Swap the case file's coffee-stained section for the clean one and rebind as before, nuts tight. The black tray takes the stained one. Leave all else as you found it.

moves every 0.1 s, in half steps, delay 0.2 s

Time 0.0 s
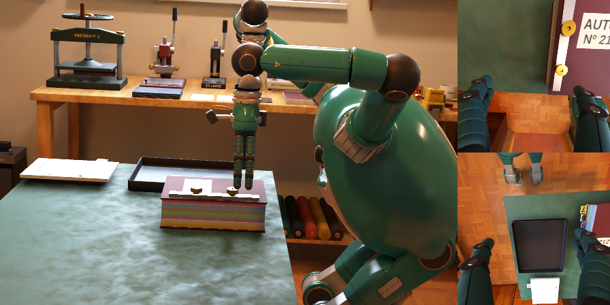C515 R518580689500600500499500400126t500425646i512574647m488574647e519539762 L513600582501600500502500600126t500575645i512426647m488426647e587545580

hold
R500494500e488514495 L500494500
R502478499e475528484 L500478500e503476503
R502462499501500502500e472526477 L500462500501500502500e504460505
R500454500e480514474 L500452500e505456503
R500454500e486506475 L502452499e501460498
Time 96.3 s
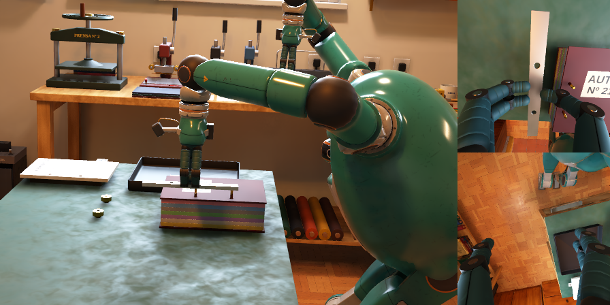C515 R547568732500600500479500402126t500425646i512574647m488574647e578541792 L484607574500600500500500600014t500518630i512487631m488487631e548552535

L461544436
L469556451
L479566464
L486568479
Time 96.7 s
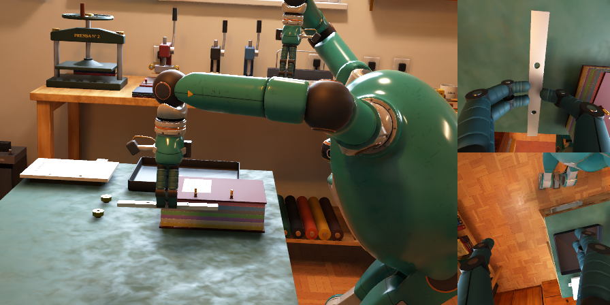C515 R547568732500600500479500402126t500425646i512574647m488574647e578541792 L475614559501600501499499600014t500518630i512487631m488487631e546553535

L493570490
L497566497
L498552499
L500536500
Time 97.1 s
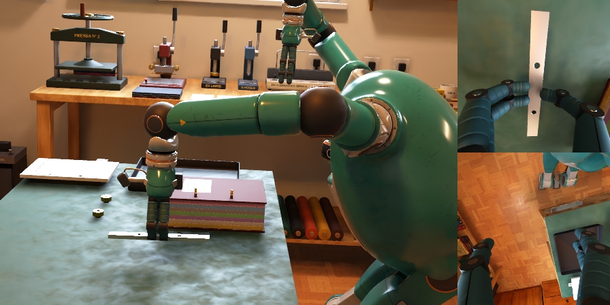C515 R547568732500600500479500402126t500425646i512574647m488574647e578541792 L472629554500600500499500600014t500518630i512487631m488487631e544556536

L500518500
hold
hold
hold
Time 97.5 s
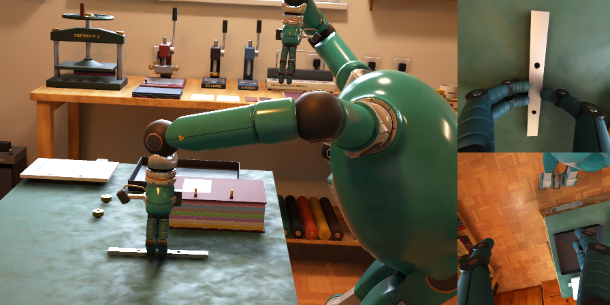C515 R547568732500600500479500402126t500425646i512574647m488574647e578541792 L472636554500600500499500600014t500518630i512487631m488487631e542558536

hold
hold
L501498502
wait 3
L500502500t500494497i500504499m500504498
Lt500500499i500501500m500501500
L500502500t500502500i500498500m500498500
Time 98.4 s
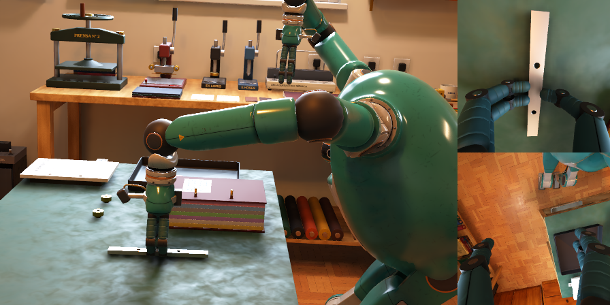C515 R547568732500600500479500402126t500425646i512574647m488574647e578541792 L472636554500600500499500600014t500518630i512487631m488487631e542558536

Lt500503500i500497500m500497500
L500502500t500506500i500493500m500493500
L500500500t500508500i500489500m500489500
L500492500
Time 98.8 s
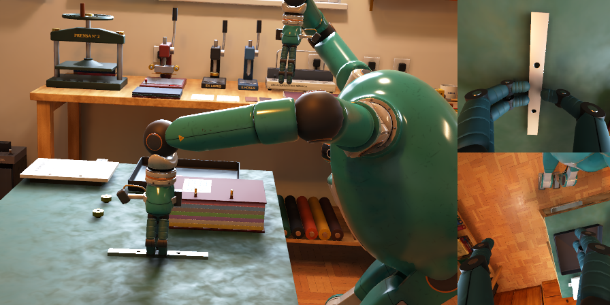C515 R547568732500600500479500402126t500425646i512574647m488574647e578541792 L472636554500600500499500600016t500519630i512486631m488486631e542558536

L500482500t500503499
L500470500
L500462500
L500468500
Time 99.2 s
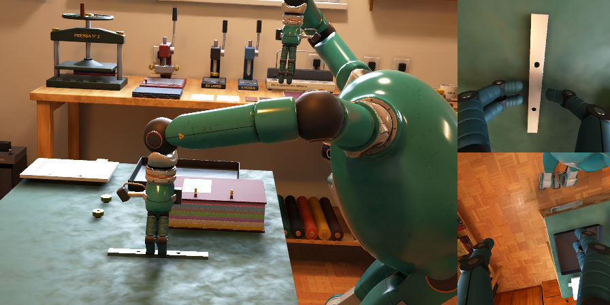C515 R547568732500600500479500402126t500425646i512574647m488574647e578541792 L472634554500600500499500600033t500526630i512476631m488476631e543558536

L502478499
L502488499
hold
hold
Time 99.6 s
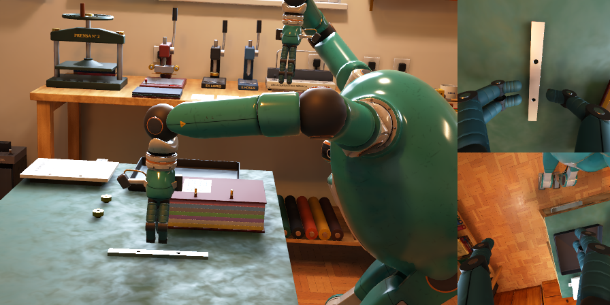C515 R547568732500600500479500402126t500425646i512574647m488574647e578541792 L472628554500600500499500600034t500526629i512475631m488475631e544557536

hold
hold
hold
L499502498
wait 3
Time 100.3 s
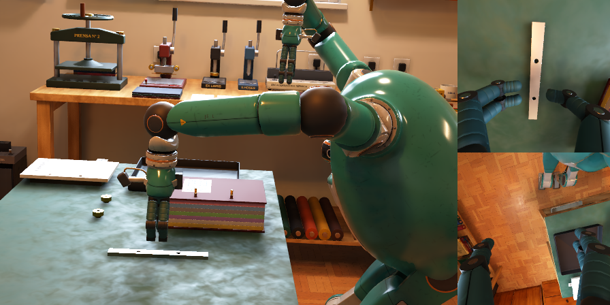C515 R547568732500600500479500402126t500425646i512574647m488574647e578541792 L472627554500600500499500600034t500526629i512475631m488475631e544556536

Lt500503502i500497502m500497502
Lt500521510i500479510m500479510
Lt500547509i500450510m500450510
Lt500561498i500433497m500433497
Lt500553489i500444487m500444487
Lt500531488
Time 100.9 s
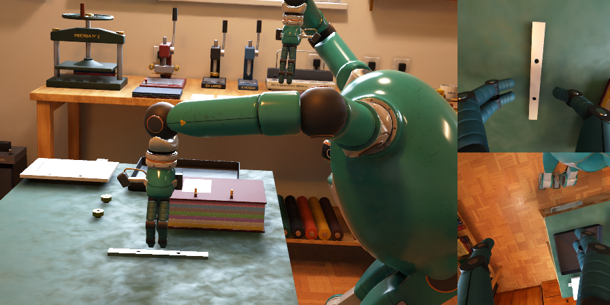C515 R547568732500600500479500402126t500425646i512574647m488574647e578541792 L472627554500600500499500600075t500546639i512454642m488454642e544556536

Lt500516491
Li500496497m500496497
Lt500503497
L500492500
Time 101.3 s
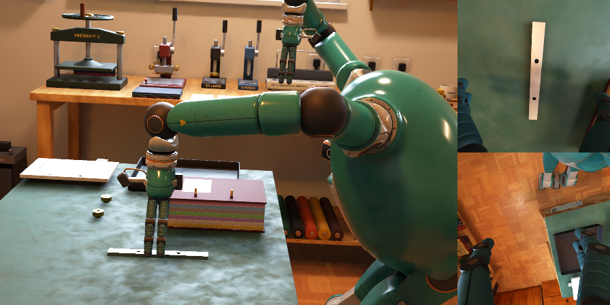C515 R547568732500600500479500402126t500425646i512574647m488574647e578541792 L472627554500600500499500600126t500599628i512399630m488399630e544556536

L500480500
L501460502
L502438508
L510428520
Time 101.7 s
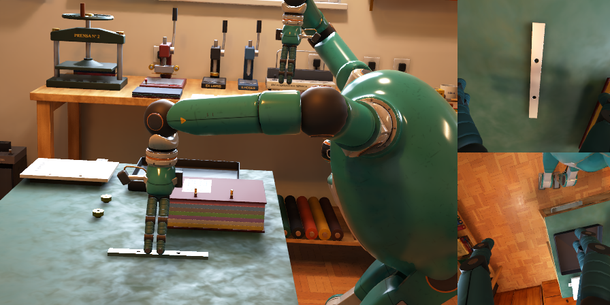C515 R547568732500600500479500402126t500425646i512574647m488574647e578541792 L472625554500600500499500600126t500602626i512398629m488398629e544556536

L518428543
L530444566
L537470585
L542490594
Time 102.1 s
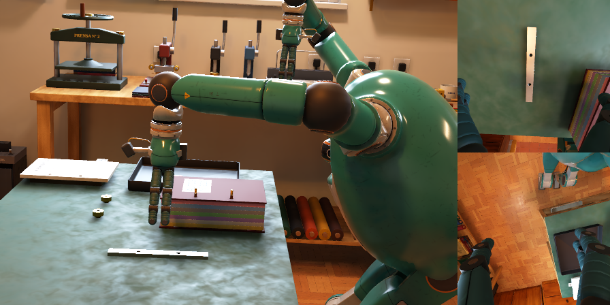C515 R547568732500600500479500402126t500425646i512574647m488574647e578541792 L474611559500600500499500600126t500602626i512398629m488398629e546554536

L541498599
L541500600
L542502602
L543500600
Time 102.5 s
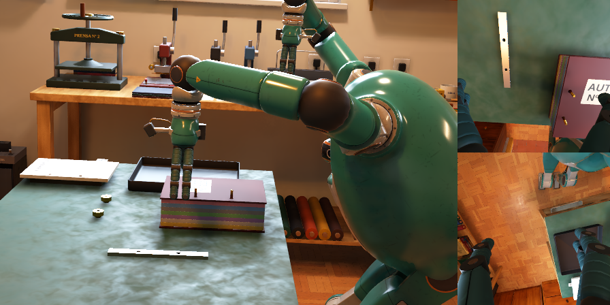C515 R547568732500600500479500402126t500425646i512574647m488574647e578541792 L482607579500600500499500600126t500602626i512398629m488398629e544554536

L543500600502502499500e448520523
L540502595e446516528
L535506586
L526514561
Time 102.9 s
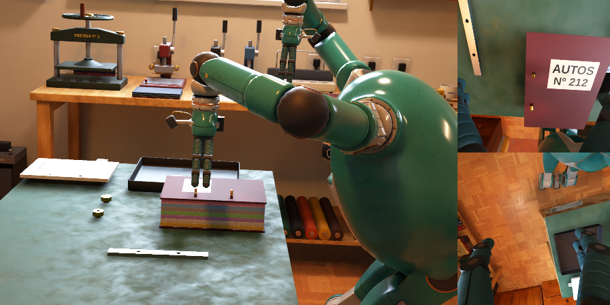C515 R547567732500600500479500402126t500425646i512574647m488574647e578541792 L492607600500600500500500600126t500602626i512398629m488398629e535558540

L514522533
L506520513
hold
hold
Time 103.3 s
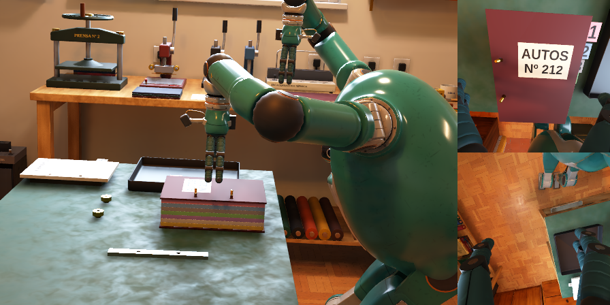C515 R547568732500600500479500402126t500425646i512574647m488574647e578541792 L497610614500600500500500600126t500602626i512398629m488398629e526561545

hold
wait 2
L500508500
L500518500
L500530500
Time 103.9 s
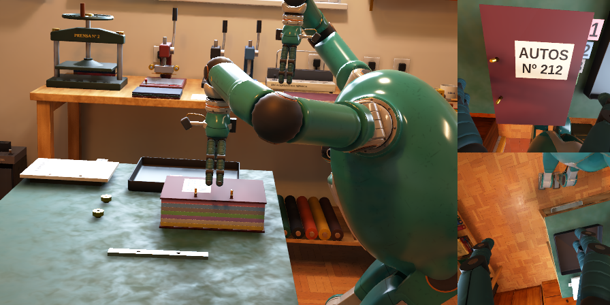C515 R547568732500600500479500402126t500425646i512574647m488574647e578541792 L498611614500600500500500600126t500602626i512398629m488398629e526562545

L500538500
L500542500
L498542501
L500534500
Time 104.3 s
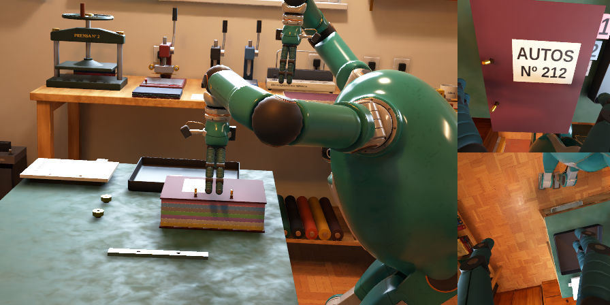C515 R547568732500600500479500402126t500425646i512574647m488574647e578541792 L498617614500600500500500600126t500602626i512398629m488398629e526563545

L500522500
hold
L500502500
hold
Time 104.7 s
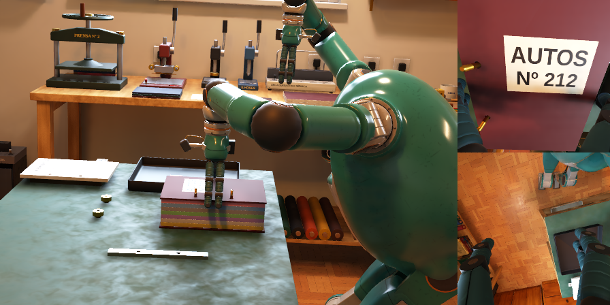C515 R547568732500600500479500402126t500425646i512574647m488574647e578541792 L498624614500600500500500600126t500602626i512398629m488398629e525566545

hold
Lt500495505i500506504m500506504
L500502500
L500502500498502501500i500506503m500506503
Lt500499500i500501500m500501500
L500500500500500500500t500495503i500501501m500501501
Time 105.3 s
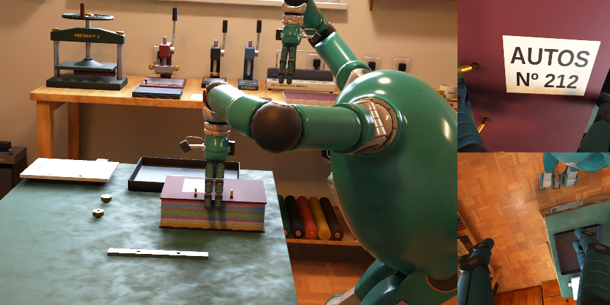C515 R547568732500600500479500402126t500425646i512574647m488574647e578541792 L498624614500600500500500600126t500598629i512402631m488402631e525566545

Lt500490507i500503503m500503503
Lt500488508i500506505m500507505
L500502500i500508506
Li500509506m500509506
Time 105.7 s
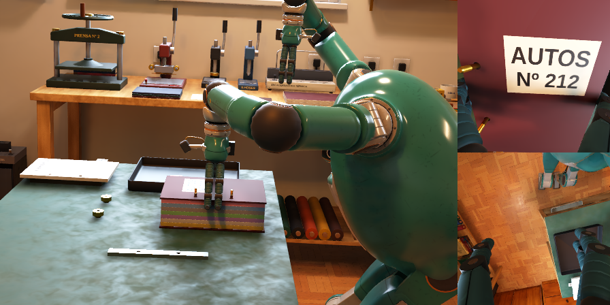C515 R547568732500600500479500402126t500425646i512574647m488574647e578541792 L498624614500600500501500600126t500595631i512403632m488403632e525566545

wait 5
L500502500
L500498500
L498490501
L498480501
L500470500
L502464499
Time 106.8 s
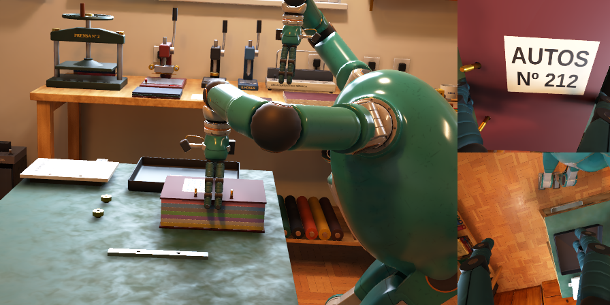C515 R547568732500600500479500402126t500425646i512574647m488574647e578541792 L498623614500600500501500600126t500595631i512404633m488404633e525566545

L500462500
L500462500
L500462500
L496460499
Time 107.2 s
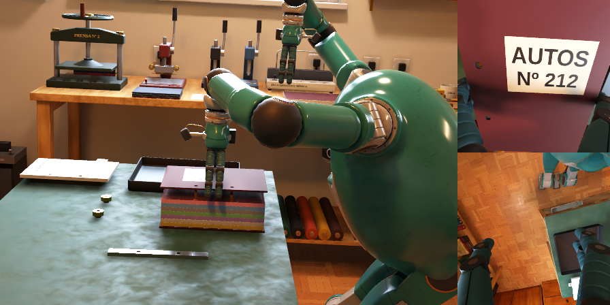C515 R547567732500600500479500402126t500425646i512574647m488574647e578541792 L498616614500600500501500600126t500595631i512405633m488404633e525564545

L478460502
L456464504
L427478506e467506528
L402492507
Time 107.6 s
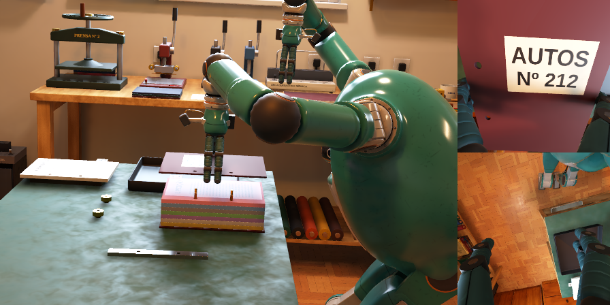C515 R547567732500600500479500402126t500425646i512574647m488574647e578541792 L496608614500600500501500600126t500595631i512404633m488404633e524562546

L392498508
L391500511
L391500511
L388500509501498502500
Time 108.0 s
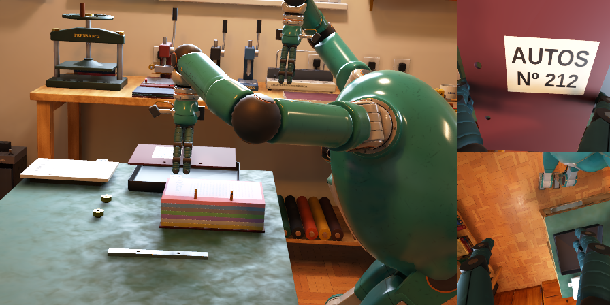C515 R547568732500600500479500402126t500425646i512574647m488574647e578541792 L477605616501600500501500600126t500595631i512404633m488404633e515565555

L392504508
L396512509
L407526508e469504565
L421542506e473508560
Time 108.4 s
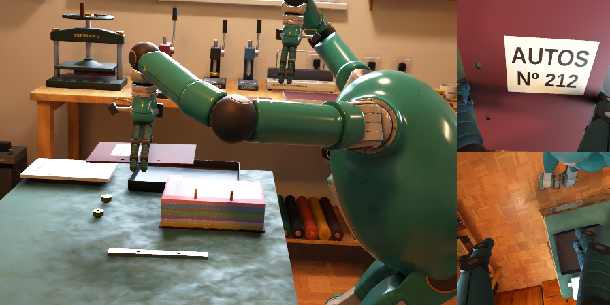C515 R547567732500600500479500402126t500425646i512574647m488574647e578541792 L453606618501600500500500600126t500595631i512404633m488404633e505568568

L437554506499498504500e478516548
L454566505
L470572503
L482570501
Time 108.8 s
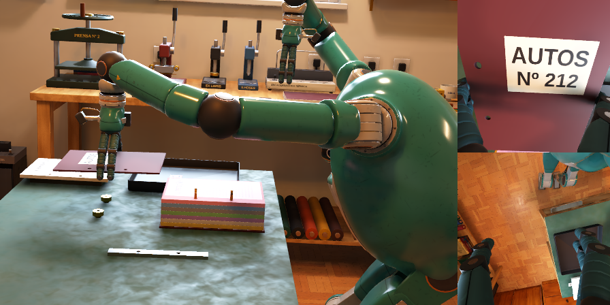C515 R547568732500600500479500402126t500425646i512574647m488574647e578541792 L436614620501600500499500600126t500595631i512405633m488404633e499570582

L492566500
L498560501
L500546500
L500530500
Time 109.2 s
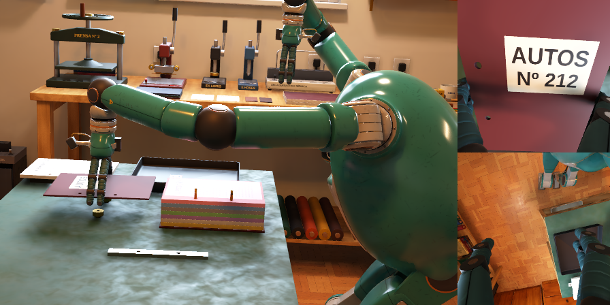C515 R547567732500600500479500402126t500425646i512574647m488574647e578541792 L432629620500600500499500600126t500595631i512405633m488404633e498577585

L500514500
Lt500492505m500509505
hold
hold
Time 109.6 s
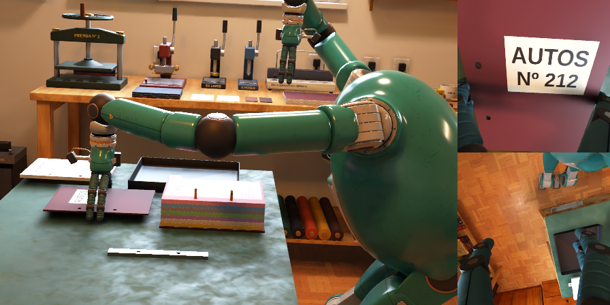C515 R547568732500600500479500402126t500425646i512574647m488574647e578541792 L432636620499600500499500600126t500595631i512405633m488404633e498581584

L500500500t500496503i500504502m500503503
Lt500499500i500499500m500499500
L500502500t500499500
Lt500499500
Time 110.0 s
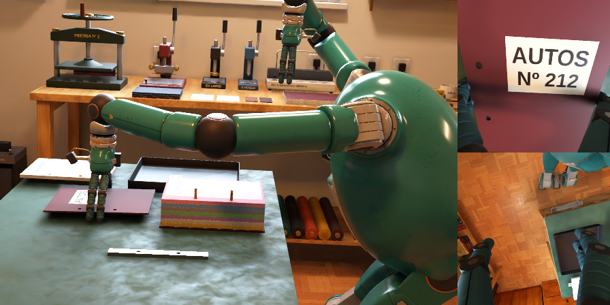C515 R547568732500600500479500402126t500425646i512574647m488574647e578541792 L432636620499600500499500600126t500596631i512405634m488405633e498581584

hold
Lt500502499i500497498m500499499
L500494500t500499502i500500499m500502501
L500482500t500495504i500504502m500505503
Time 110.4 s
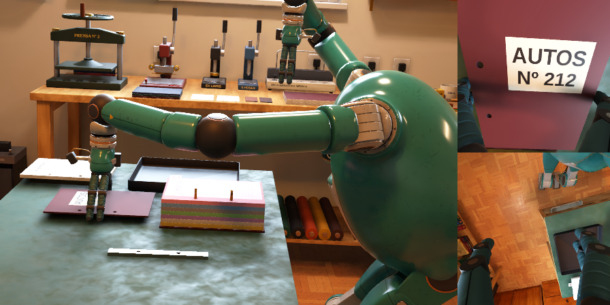C515 R547568732500600500479500402126t500425646i512574647m488574647e578541792 L432637620499600500499500600126t500595630i512403633m488404633e498581584

L502462499t500491506i500506504m500507505
L504440499t500503498i500498499m500497498
L510424499t500507495
L521418500t500507495e506458486
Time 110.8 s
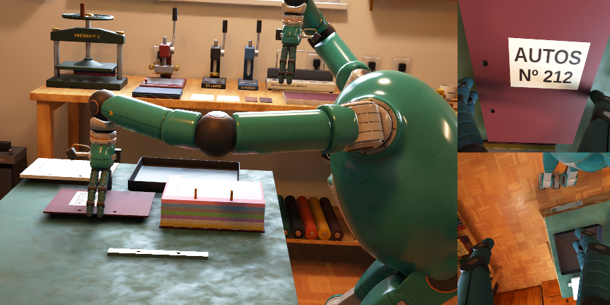C515 R547568732500600500479500402126t500425646i512574647m488574647e578541792 L432633620499600500499500600126t500592634i512406634m488408635e498579584

L539420497e512460469
L559430494i500500499e521468450
L577450492499502498500
L591466492
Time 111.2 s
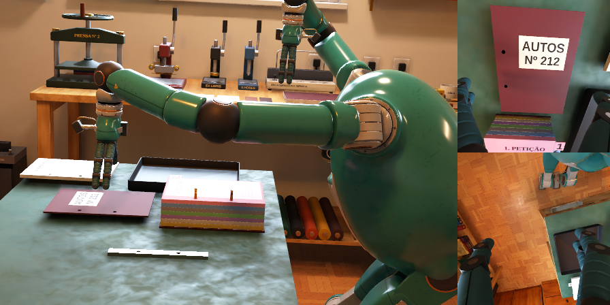C515 R547567732500600500479500402126t500425646i512574647m488574647e578541792 L436616620499600500499500600126t500598629i512402632m488403632e499571580

L600482492
L604494491
L605500490
L606502492
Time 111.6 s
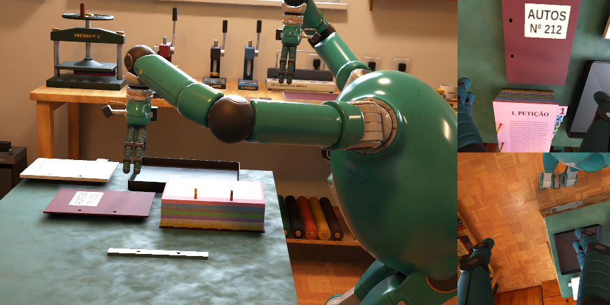C515 R547568732500600500479500402126t500425646i512574647m488574647e578541792 L455607618499600499500501600126t500598629i512403632m488403632e506568566

L606502492499502498500e547482447
L606502492e548476451
L600506492
L590510493
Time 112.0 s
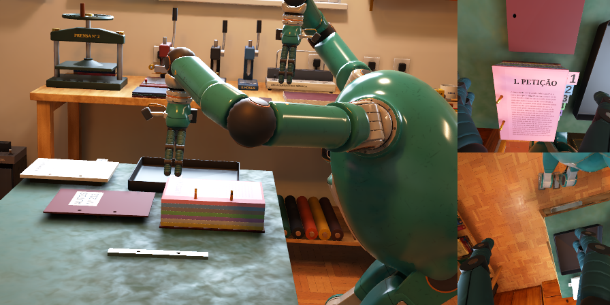C515 R547568732500600500479500402126t500425646i512574647m488574647e578541792 L478607616499600499500501600126t500598629i512403632m488403632e516566554

L563514496
L533522499
L513520501
L502510499
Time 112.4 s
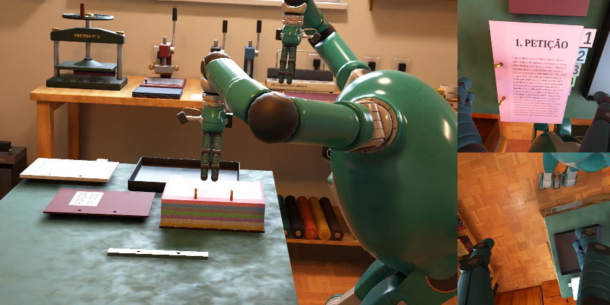C515 R547568732500600500479500402126t500425646i512574647m488574647e578541792 L496609615499600499501501600126t500598629i512403632m488403632e524562546

hold
L500500500
hold
hold
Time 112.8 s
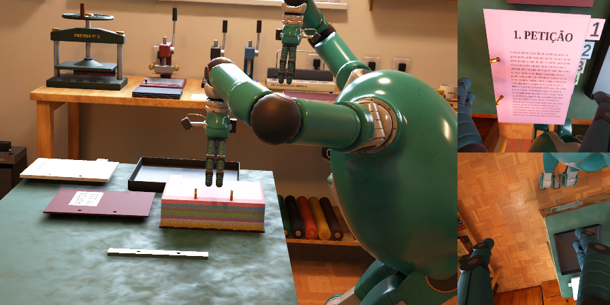C515 R547568732500600500479500402126t500425646i512574647m488574647e578541792 L498611614500600499501501600126t500598629i512403632m488403632e525562546

hold
L500512500
L500524500
L500542500
L498550501502500499500
L498544501
